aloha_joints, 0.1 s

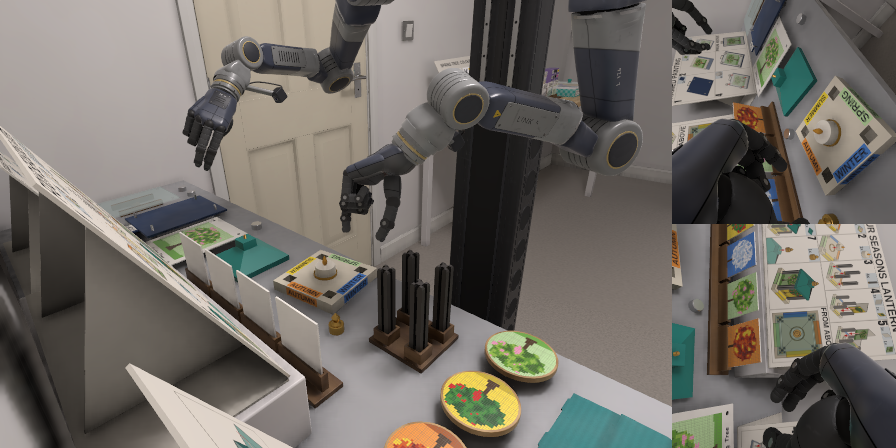R joints -72 -50 84 111 65 -52 -58, 430 -362 989, 38 -27 -88, 67 74 6, 22, tips 15 28 124, 24 65 125, 6 65 125, -10 40 66, -21 39 59. L joints -15 -8 -13 113 16 -66 -65, 369 0 918, 44 7 -90, -14 99 1, 31, tips 15 -15 125, 15 -79 126, 6 -44 75, -10 -40 66, -21 -39 60. Torso joints 684. Base. Camera 814 391 1204, -63 -65 -42, -69 72 -6
[-0.267, -0.132, -0.226, 1.981, 0.275, -1.151, -1.131, 0.33, 0.015, -0.015, 0.125, 0.015, -0.079, 0.126, 0.006, -0.044, 0.075, -0.010, -0.040, 0.066, -0.021, -0.039, 0.060, -1.257, -0.880, 1.461, 1.937, 1.139, -0.912, -1.015, 0.23, 0.015, 0.028, 0.124, 0.024, 0.065, 0.125, 0.006, 0.065, 0.125, -0.010, 0.040, 0.066, -0.021, 0.039, 0.059, 0.684, 0.000, 0.000, 0.000]

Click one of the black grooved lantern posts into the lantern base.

[-0.183, -0.175, -0.087, 2.069, 0.466, -1.291, -1.399, 0.22, 0.015, -0.020, 0.124, 0.015, -0.071, 0.125, 0.006, -0.044, 0.075, -0.010, -0.040, 0.066, -0.021, -0.039, 0.059, -1.258, -0.880, 1.461, 1.936, 1.139, -0.912, -1.016, 0.23, 0.015, 0.028, 0.124, 0.024, 0.065, 0.125, 0.006, 0.065, 0.125, -0.010, 0.040, 0.066, -0.021, 0.039, 0.060, 0.684, 0.000, 0.000, 0.000]
